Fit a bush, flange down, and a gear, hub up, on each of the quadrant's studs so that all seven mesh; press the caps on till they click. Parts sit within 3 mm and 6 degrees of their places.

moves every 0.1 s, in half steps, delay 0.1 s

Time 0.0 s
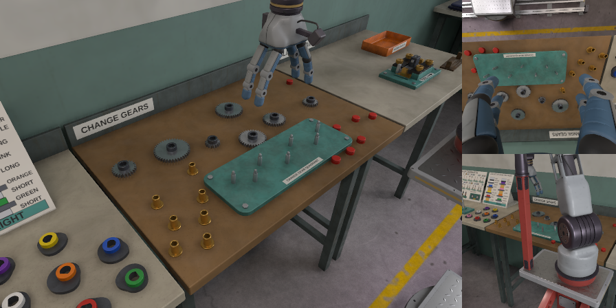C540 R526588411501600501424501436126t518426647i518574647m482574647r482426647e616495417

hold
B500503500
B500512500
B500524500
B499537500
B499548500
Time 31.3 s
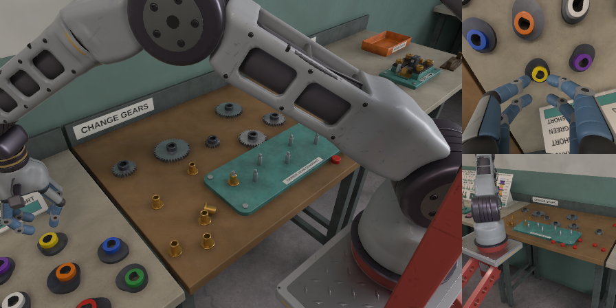C540 R405639366500600500410500456025t518479647i518520647m482520647r482480647e488533354

R581492509500510500500
R601494511500514500500
R613496511498516499500
R618498512498520499500
R618498512500520500500
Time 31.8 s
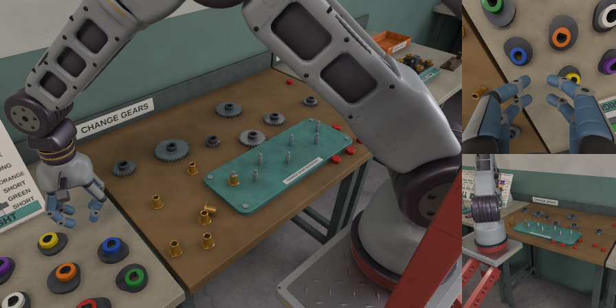C540 R428638368500600500406499466025t518479647i518520647m482520647r482480647e500518356

R618500512501522498500
R618502512499522497500
R616504511499522497500
R618504512501520498500
R616506511501518498500
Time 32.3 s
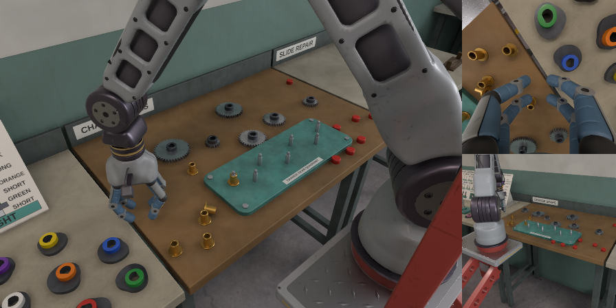C540 R458638371500600500401500485025t518479647i518520647m482520647r482480647e516503357

R613510511500516500500
R601512511498514499500
R585512509499512497500
R557516505
R535518502
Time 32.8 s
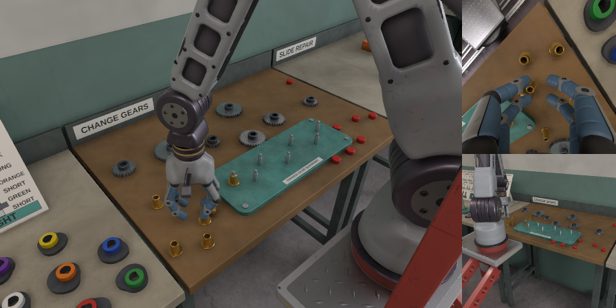C540 R484641374500600500400500497025t518479647i518520647m482520647r482480647e529496359

R513514502500502500500
hold
hold
R500502500
hold
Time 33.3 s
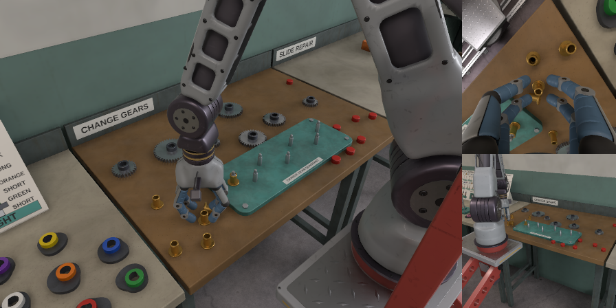C540 R487643374500600500400500498025t518479647i518520647m482520647r482480647e529496360

R500500500
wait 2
R501514498
R501528498
R503536499
R501532498
